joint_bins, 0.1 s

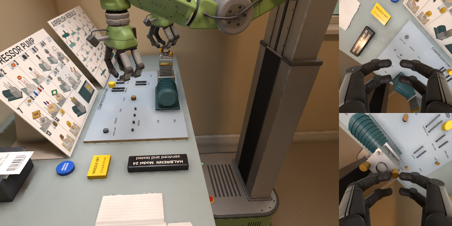R joints -26 -43 90 56 120 143 -172, 367 -71 1000, -8 -10 -99, 77 -64 0, 14, tips 19 -15 131, 18 15 131, -18 14 131, -18 -15 131. L joints 6 -13 62 63 120 148 -115, 490 238 1007, 0 0 -100, 65 -76 0, 15, tips 19 15 131, 18 -16 131, -18 -15 130, -18 15 130. Torso joints 833. Base. Camera 390 846 1278, -4 -83 -55, -100 5 0

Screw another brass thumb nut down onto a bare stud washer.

128 128 128 128 128 128 130 12 128 130 128 128 126 128 128 126 128 128 130 128 128 128 128 128 128 128 128 30 128 128 128 128 128 128 128 128 128 128 128 128 128 128 128 128
